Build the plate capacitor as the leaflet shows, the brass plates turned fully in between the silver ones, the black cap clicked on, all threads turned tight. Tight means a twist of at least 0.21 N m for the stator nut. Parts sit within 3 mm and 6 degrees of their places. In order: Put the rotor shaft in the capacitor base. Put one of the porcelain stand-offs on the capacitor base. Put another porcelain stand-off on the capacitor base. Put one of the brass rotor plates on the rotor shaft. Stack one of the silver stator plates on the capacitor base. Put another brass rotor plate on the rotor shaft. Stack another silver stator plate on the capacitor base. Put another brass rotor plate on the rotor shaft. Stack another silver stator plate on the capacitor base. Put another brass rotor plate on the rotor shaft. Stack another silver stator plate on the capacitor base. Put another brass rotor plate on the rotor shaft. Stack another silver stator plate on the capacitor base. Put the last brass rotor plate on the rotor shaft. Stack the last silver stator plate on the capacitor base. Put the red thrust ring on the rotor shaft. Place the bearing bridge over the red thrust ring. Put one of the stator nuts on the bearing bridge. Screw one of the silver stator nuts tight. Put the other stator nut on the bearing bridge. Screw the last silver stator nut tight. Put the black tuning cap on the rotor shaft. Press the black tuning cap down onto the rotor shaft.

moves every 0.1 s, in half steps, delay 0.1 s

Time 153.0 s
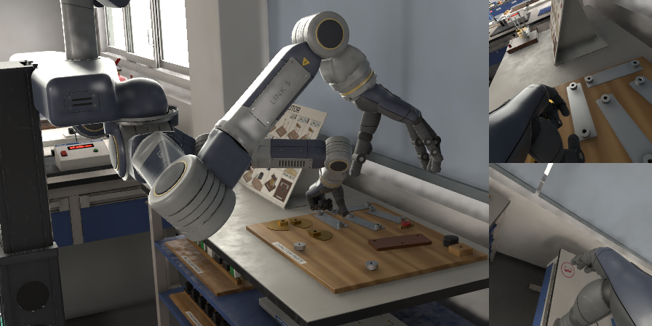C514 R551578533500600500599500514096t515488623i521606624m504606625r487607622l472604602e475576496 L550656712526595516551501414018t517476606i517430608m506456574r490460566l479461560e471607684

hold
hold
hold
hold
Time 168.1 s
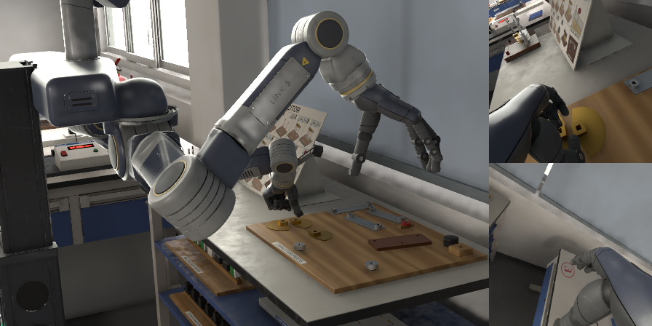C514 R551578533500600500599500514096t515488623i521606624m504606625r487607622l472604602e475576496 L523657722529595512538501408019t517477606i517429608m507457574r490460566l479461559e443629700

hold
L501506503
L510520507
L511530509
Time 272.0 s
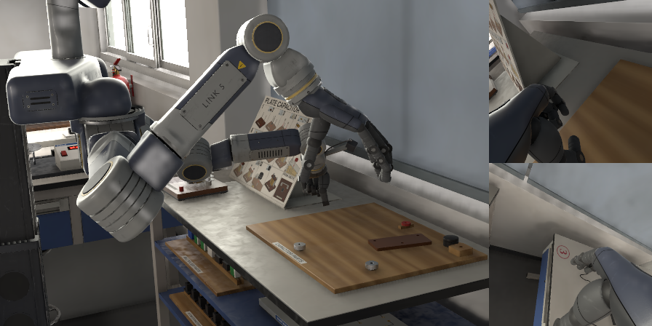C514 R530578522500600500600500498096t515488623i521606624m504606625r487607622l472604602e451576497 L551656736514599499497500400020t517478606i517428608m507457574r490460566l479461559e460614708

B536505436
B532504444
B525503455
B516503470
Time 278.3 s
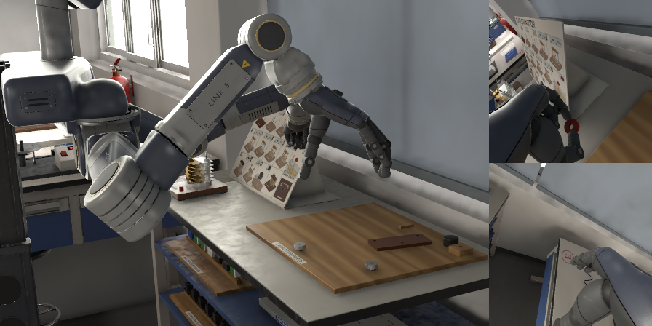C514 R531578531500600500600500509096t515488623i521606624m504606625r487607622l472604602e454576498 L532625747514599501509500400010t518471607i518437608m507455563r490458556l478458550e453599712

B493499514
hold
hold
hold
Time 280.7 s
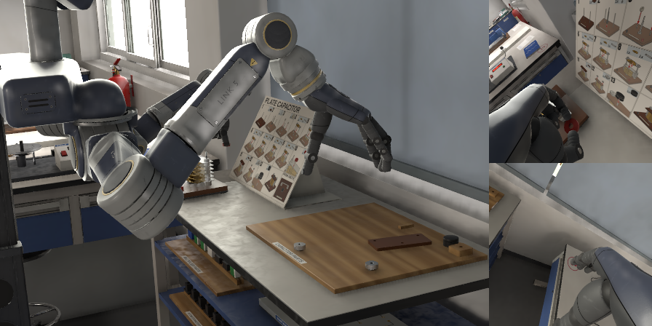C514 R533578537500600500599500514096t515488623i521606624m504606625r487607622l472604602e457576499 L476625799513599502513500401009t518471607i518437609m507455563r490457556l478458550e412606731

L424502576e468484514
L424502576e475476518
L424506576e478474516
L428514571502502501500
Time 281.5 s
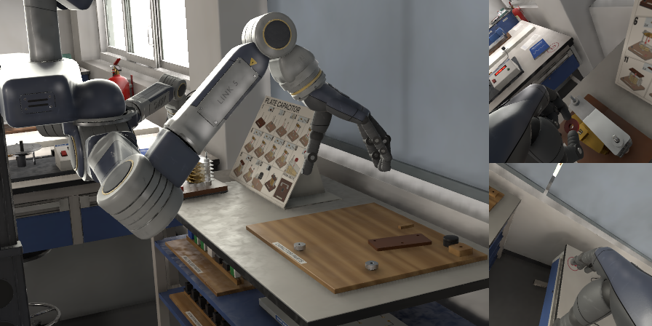C514 R533578537500600500599500514096t515488623i521606624m504606625r487607622l472604602e457576499 L447631829513599501511500401009t518471607i518437609m507455563r490457556l478458550e402599736

hold
hold
hold
hold
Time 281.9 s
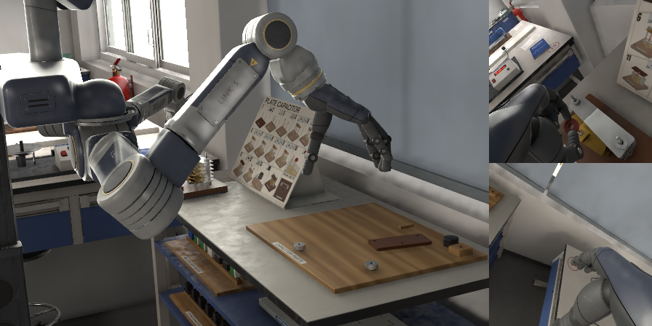C514 R533578537500600500599500514096t515488623i521606624m504606625r487607622l472604602e457576499 L447632829513599502511500401009t518471607i518437609m507455563r490457556l478458550e402599736

hold
L499498497
hold
L497498497
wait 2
L498500499497500497500
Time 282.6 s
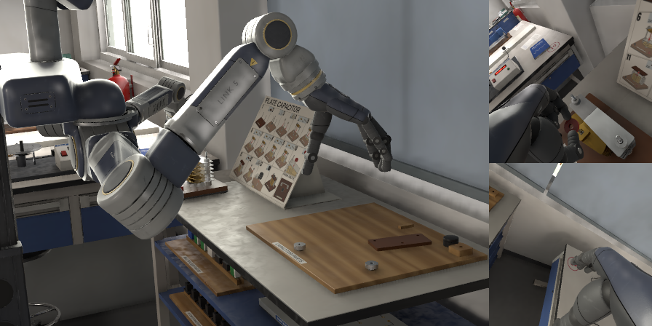C514 R533578537500600500599500514096t515488623i521606624m504606625r487607622l472604602e457576499 L447632829513599502511500401009t518471607i518437609m507455563r490457556l478458550e402599736

L497500501495500491500
L496500500497500492500
L494502499496500494500
hold
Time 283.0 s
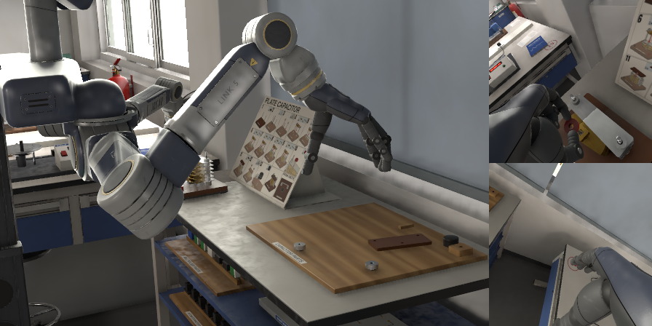C514 R533578537500600500599500514096t515488623i521606624m504606625r487607622l472604602e457576499 L447633829518598499511497401009t518471607i518437609m507455563r490457556l478458550e402599736

L498500499499500497500
L499504497
L499510497
L498514499
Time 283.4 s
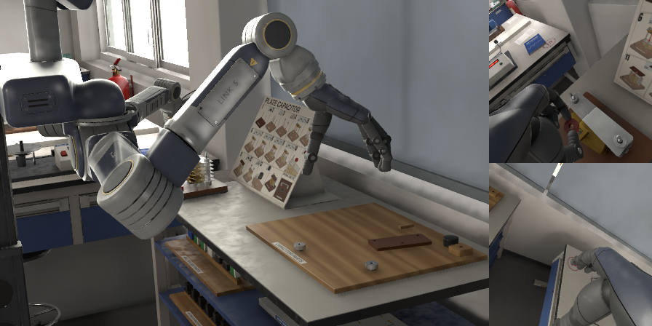C514 R533578537500600500599500514096t515488623i521606624m504606625r487607622l472604602e457576499 L447634829519598498511496401009t518471607i518437609m507455563r490457556l478458550e402599736

L498518499
L498522499
L498526499
L496524498
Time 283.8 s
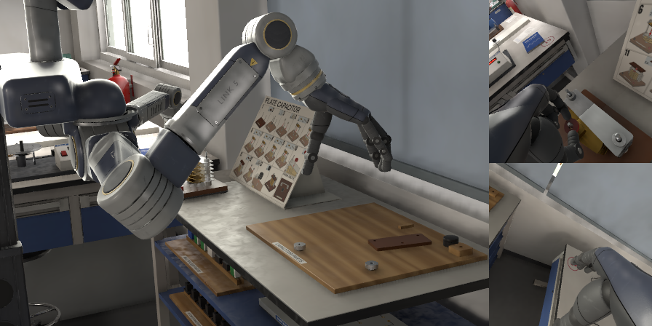C514 R533578537500600500599500514096t515488623i521606624m504606625r487607622l472604602e457576499 L447638829519598498511496401009t518471607i518437609m507455563r490457556l478458550e402600736

L497518497
L498508499
L498502499
hold
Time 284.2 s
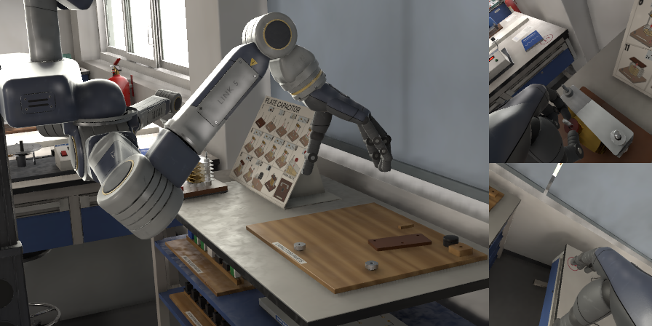C514 R533578537500600500599500514096t515488623i521606624m504606625r487607622l472604602e457576499 L447642829519598498511496401009t518471607i518437609m507455563r490457556l478458550e402602735

hold
Lt499498499i501505498
Lt500499499i500502499
L498498499t500501500i500499500
Lt500503500i500498500
Lt500504500i500496500
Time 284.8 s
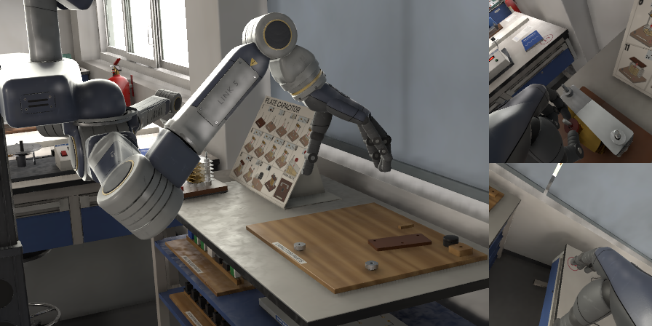C514 R533578537500600500599500514096t515488623i521606624m504606625r487607622l472604602e457576499 L447642829519598498511496401010t518471607i518437609m507455563r490457556l478458550e402602735

Lt499505500i499494500m500500501
Li499494499m500501505r500502503l500501501
Lm500500506r500502507l500502505
Li500499499m500500506r500501505l500502504
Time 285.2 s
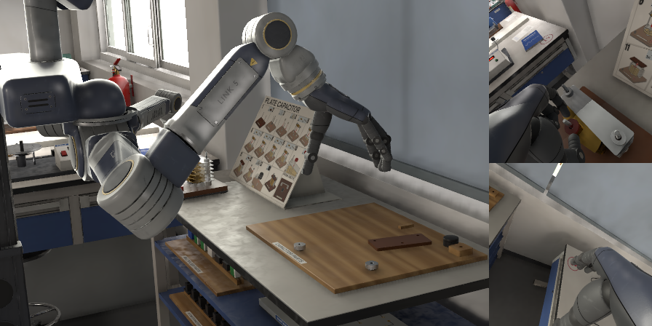C514 R533578537500600500599500514096t515488623i521606624m504606625r487607622l472604602e457576499 L447642829519598498511496401018t517476607i517431608m507456564r490458557l478459551e402602735

Lm499500506r500500502l501501506
Lm499501505r500500502
Ll501500504
L496494498l500500502
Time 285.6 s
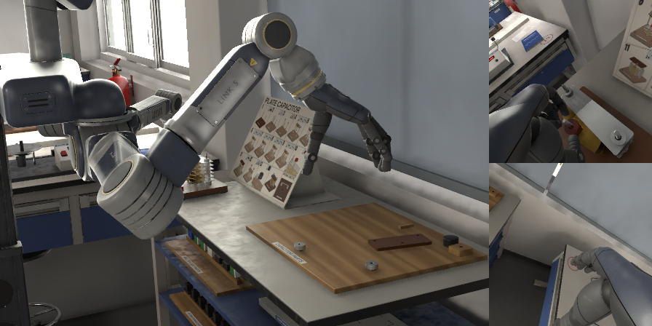C514 R533578537500600500599500514096t515488623i521606624m504606625r487607622l472604602e457576499 L447642829519598498511496401019t517477607i517429607m506456573r490459562l479461557e402602735

L496478498r500500502
L498458499r500500502
L499438497
L499428497r500501501
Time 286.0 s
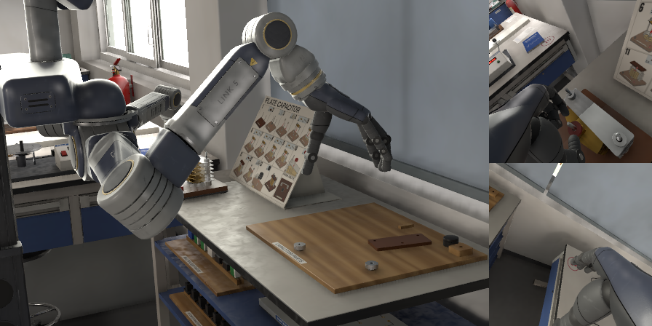C514 R533578537500600500599500514096t515488623i521606624m504606625r487607622l472604602e457576499 L447637829519598498511496401019t517477607i517429607m506457574r490459565l478461559e402600736

L498432499
L499450497
L499474497498500499500
L498490499
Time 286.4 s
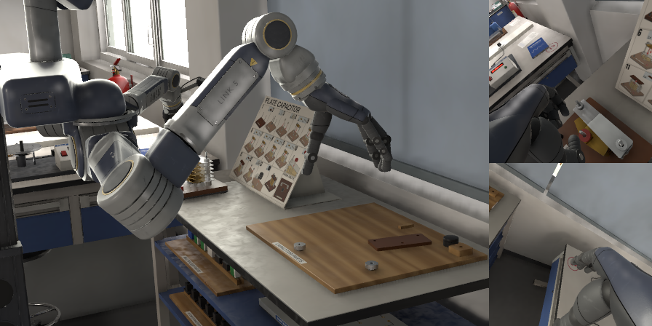C514 R533578537500600500599500514096t515488623i521606624m504606625r487607622l472604602e457576499 L447624829519598498511496401019t517477607i517430607m506457574r490460566l478461559e402595737

hold
hold
hold
Lt500502504i500496506m500500505
Lt501511513i500485515m499495523
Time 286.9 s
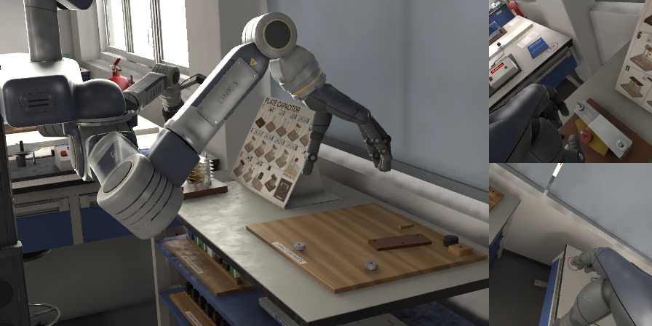C514 R533578537500600500599500514096t515488623i521606624m504606625r487607622l472604602e457576499 L447623829520598498511495401019t517477607i517429608m506457574r490460566l478461559e403594738

Lt502524517i501473516m499472544
Lt498531511i504471509m501448543
Lt498524504i503483502m501448526
Lt497512499i503495500m501464507
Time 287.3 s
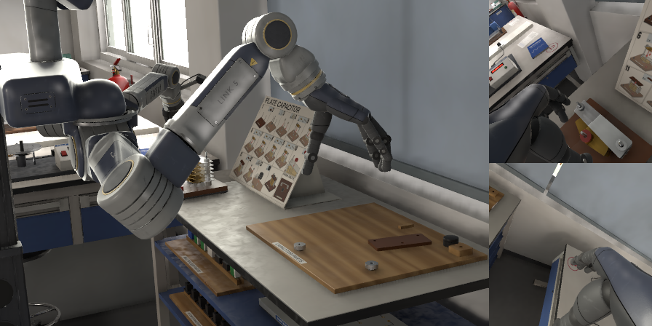C514 R533578537500600500599500514096t515488623i521606624m504606625r487607622l472604602e457576499 L447623829520598498511495401081t517505624i519397625m506420623r490460566l478461559e403594738

Lt499504499i504499500m501483500
hold
Lm500497500
hold
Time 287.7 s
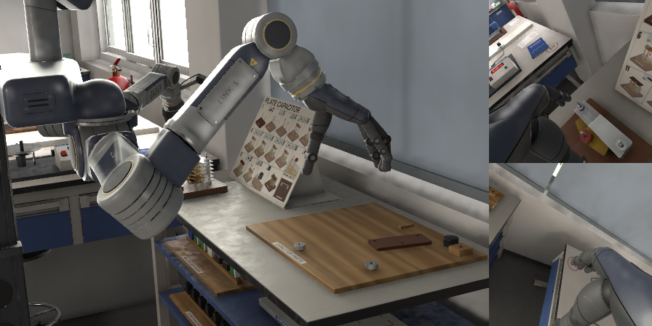C514 R533578537500600500599500514096t515488623i521606624m504606625r487607622l472604602e457576499 L447623829520598498511495401096t515512623i524395624m507394625r490460566l478461559e403594738

L501498494t500492501i500504501m500505500
L514500473501496503500t500485501i500512501m500512500
L530504452501494503500t500492501i500513501m500512500e498532490
L545506432500492504500t500494500i500504500m500505500
L551508417500488504500t500497500i500503500m500504500
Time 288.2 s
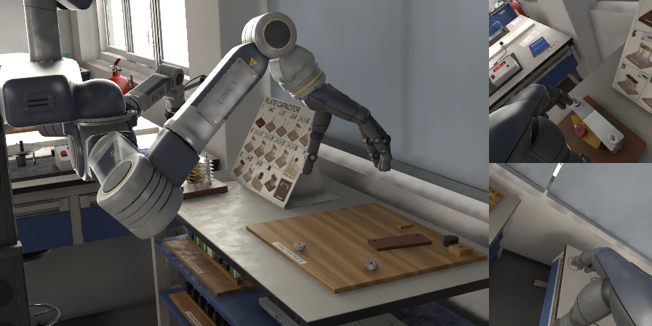C514 R533578537500600500599500514096t515488623i521606624m504606625r487607622l472604602e457576499 L450623824518598499513496401080t515500624i524406626m506404625r490460566l478461559e402598736

L556510411500488504500t500494500i499500500m500501500
L559510410498488506500t500499500i500501500m500503500
L558510412498488506500t500497500
L556512411498488506500t500501500i500501500e531518483
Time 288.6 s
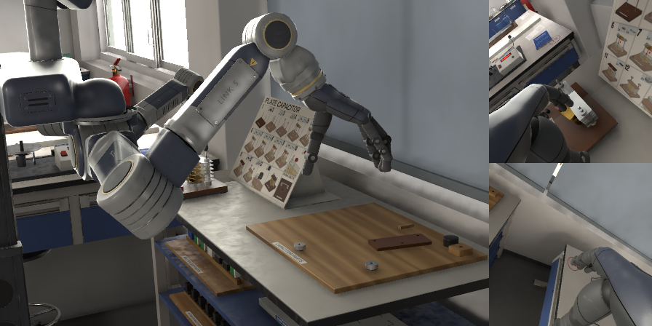C514 R533578537500600500599500514096t515488623i521606624m504606625r487607622l472604602e457576499 L462625805515599500522497403074t515497624i523407626m506407625r490460566l478461559e406607732

L555512413498488506500e534514482
L555514413499488506500e541510481
L557516414500490504500
L555518413498490504500
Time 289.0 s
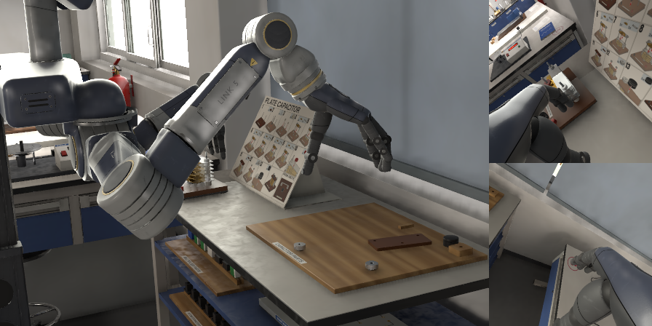C514 R533578537500600500599500514096t515488623i521606624m504606625r487607622l472604602e457576499 L474628786511599502531498405074t515497624i523408626m506409625r490460566l478461559e413611727

L555518413498488506500
L556518415498488506500
L554522415498488506500
L554526416498488506500e554494467
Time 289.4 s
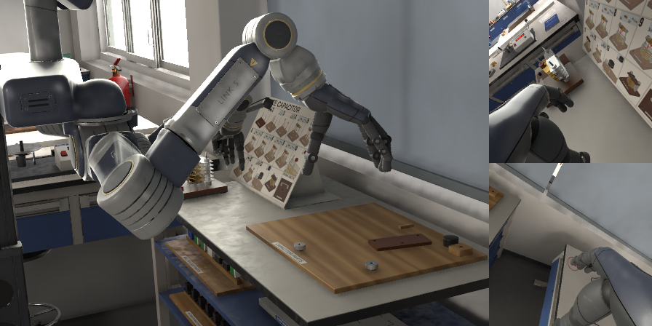C514 R533578537500600500599500514096t515488623i521606624m504606625r487607622l472604602e457576499 L487632767508600502539499408074t515497624i523408626m506409625r490460566l478461559e424613721

L554528416498490504500e553492464
L553528418498490504500e555492458
L551530417498488504500e557490453
L551532417498488504500e559484449
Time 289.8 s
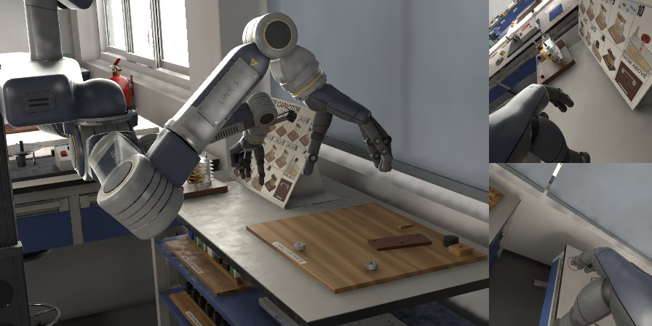C514 R533578537500600500599500514096t515488623i521606624m504606625r487607622l472604602e457576499 L499639749504600501547499412074t515497624i523408626m506409625r490460566l478461559e436612713

L552538420498488506500
L547542427498488506500
L532546446
L518544469
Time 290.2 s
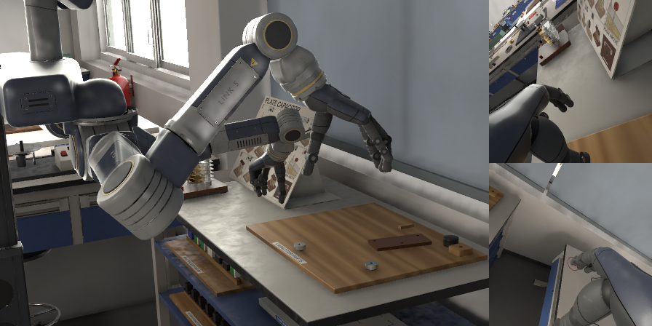C514 R533578536500600500599500514096t515488623i521606624m504606625r487607622l472604602e457576499 L510647731500600501556501417074t515497624i523408626m506409625r490460566l478461559e448608700

L506528487
L499508497
hold
hold
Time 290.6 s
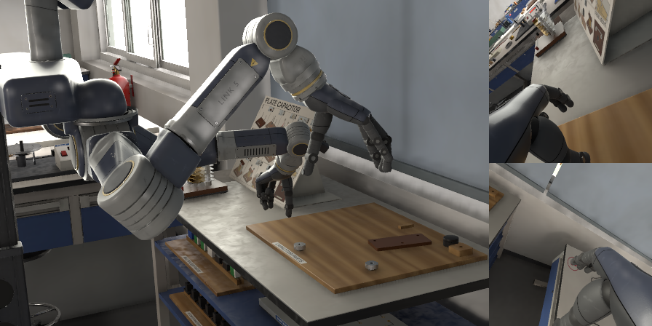C514 R533578537500600500599500514096t515488623i521606624m504606625r487607622l472604602e457576499 L513654726500600500556500417074t515497624i523408626m506409625r490460566l478461559e450608696

hold
hold
hold
L497498503
hold
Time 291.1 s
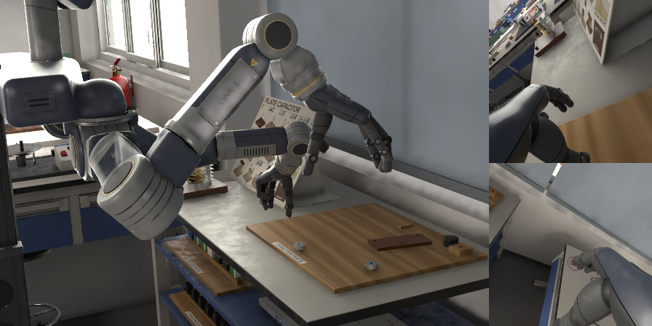C514 R533578536500600500599500514096t515488623i521606624m504606625r487607622l472604602e457576499 L513654726500600500556500417074t515497624i523408626m506409625r490460566l478461559e450608696

hold
hold
B502500496
B509499484
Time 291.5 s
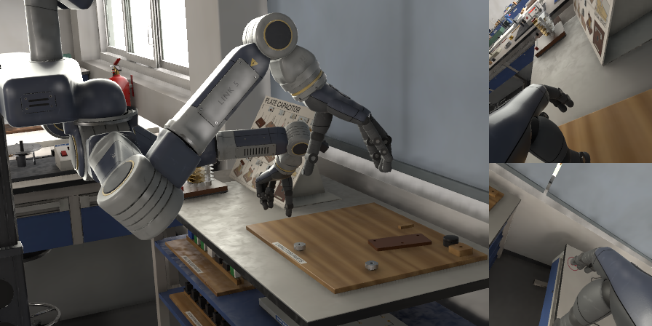C514 R533578536500600500599500514096t515488623i521606624m504606625r487607622l472604602e457576499 L513653727500600500556500417074t515497624i523408626m506409625r490460566l478461559e450608696

L497500501 B519497468
B528496453
B535495442
B539494435
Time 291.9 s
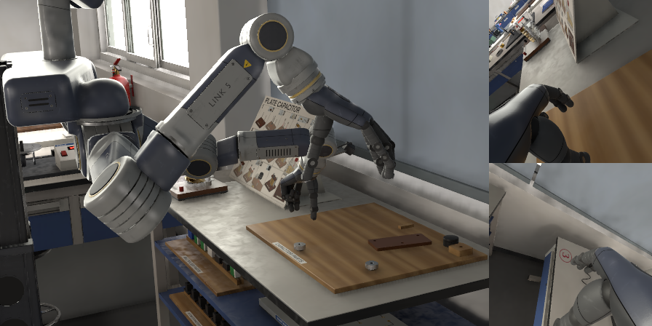C514 R532578524500600500600500503096t515488623i521606624m504606625r487607622l472604602e454576496 L534653715500600500546500411074t515497624i523408626m506409625r490460566l478461559e465607692

B540493432
B538493435
B534494442
B527496454
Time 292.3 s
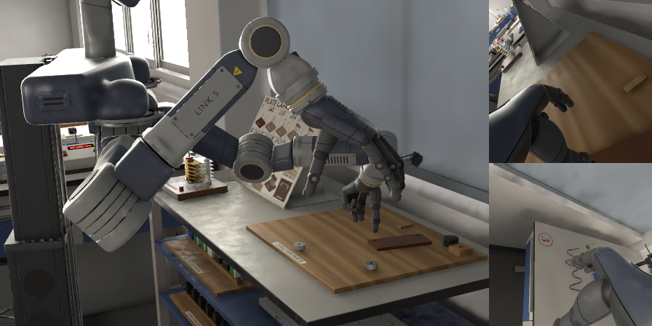C514 R530578501500600500599500483096t515488623i521606624m504606625r487607622l472604602e447576489 L570654688500600500528500404074t515497624i523408626m506409625r490460566l478461559e497608680

B518498469
B508499485
hold
hold
